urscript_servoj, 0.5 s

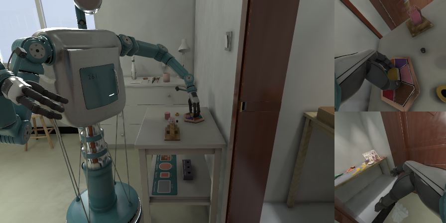R joints 8 23 44 137 58 -87 54, 424 -366 330, 54 66 -53, 80 -60 6, 96, tips 15 -12 123, 21 106 124, 4 106 125. L joints 42 80 -72 86 127 -28 -64, 409 453 32, -1 -3 -100, -80 60 -1, 42, tips 15 -16 125, 24 -72 126, 7 -73 125. Torso joints 331. Base. Camera 917 -629 485, -51 79 -34, 84 54 -2
servoj([0.1399, 0.3987, 0.7669, 2.3989, 1.0093, -1.5131, 0.9359]) # right
rq_move(0) # right
set_thumb([0.015, -0.012, 0.123]) # right
set_index([0.021, 0.106, 0.124]) # right
set_middle([0.004, 0.106, 0.125]) # right
servoj([0.7347, 1.3971, -1.2583, 1.5034, 2.2136, -0.4938, -1.1177]) # left
rq_move(144) # left
set_thumb([0.015, -0.016, 0.125]) # left
set_index([0.024, -0.072, 0.126]) # left
set_middle([0.007, -0.073, 0.125]) # left
set_torso([0.331])
set_base([0.000, 0.000, 0.0000])

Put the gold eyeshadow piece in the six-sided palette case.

rq_move(125) # left
set_thumb([0.015, -0.012, 0.125]) # left
set_index([0.024, -0.076, 0.126]) # left
set_middle([0.007, -0.077, 0.126]) # left
